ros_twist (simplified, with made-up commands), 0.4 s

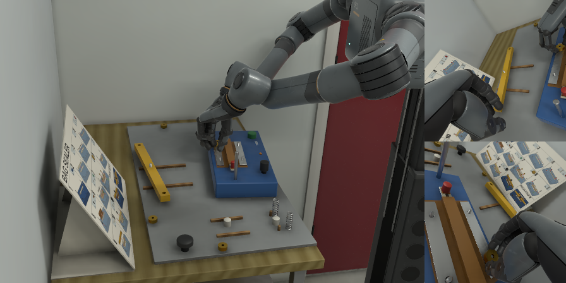R 501 -126 90, -1 -1 -100, 78 63 -1, 16, tips 15 30 123, 25 64 125, 6 62 124, -14 42 56. L 521 149 207, -1 0 -100, -82 57 1, 12, tips 16 -33 124, 25 -61 125, 6 -61 124, -13 -40 67. Base. Camera 590 1430 840, -4 -90 -44, -100 3 3

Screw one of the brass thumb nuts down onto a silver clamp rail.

right_twist: {linear: {x: 0.004, y: -0.001, z: 0.000}, angular: {x: 0.01, y: -0.01, z: -2.01}}
right_gripper: {position: 0.001}
right_thumb: {thumb_x: 0.000, thumb_y: 0.000, thumb_z: 0.000}
right_index: {index_x: 0.000, index_y: 0.000, index_z: 0.000}
right_middle: {middle_x: 0.000, middle_y: 0.000, middle_z: 0.000}
right_ring: {ring_x: 0.000, ring_y: 0.000, ring_z: 0.000}
left_twist: {linear: {x: 0.000, y: 0.000, z: 0.000}, angular: {x: 0.00, y: 0.00, z: 0.00}}
left_gripper: {position: 0.012}
left_thumb: {thumb_x: 0.000, thumb_y: 0.000, thumb_z: 0.000}
left_index: {index_x: 0.000, index_y: 0.000, index_z: 0.000}
left_middle: {middle_x: 0.000, middle_y: 0.000, middle_z: 0.000}
left_ring: {ring_x: 0.000, ring_y: 0.000, ring_z: 0.000}
cmd_vel: {linear: {x: 0.000, y: 0.000}, angular: {z: 0.000}}
